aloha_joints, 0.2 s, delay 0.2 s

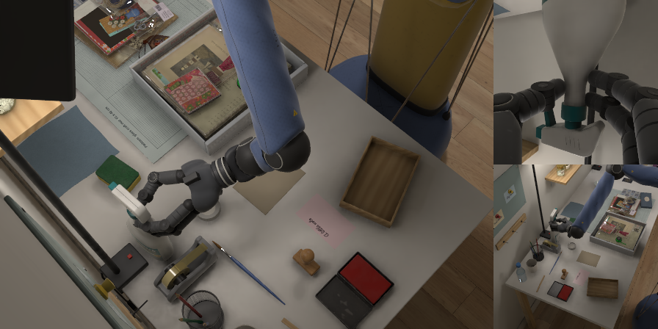R joints 103 -12 -139 81 -79 -40 128, 987 31 191, 85 -39 -34, 42 91 0, 23, tips 0 -23 176, 15 24 178, -15 21 178. Torso joints 702. Camera 1109 531 1317, -28 -34 -90, -72 70 -4
[1.801, -0.202, -2.421, 1.408, -1.382, -0.705, 2.243, 0.15, 0.000, -0.023, 0.176, 0.015, 0.024, 0.178, -0.015, 0.021, 0.178, 0.702]

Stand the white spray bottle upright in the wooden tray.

[1.823, -0.193, -2.406, 1.427, -1.393, -0.700, 2.241, 0.05, 0.000, 0.007, 0.161, 0.015, 0.000, 0.169, -0.015, -0.001, 0.168, 0.702]
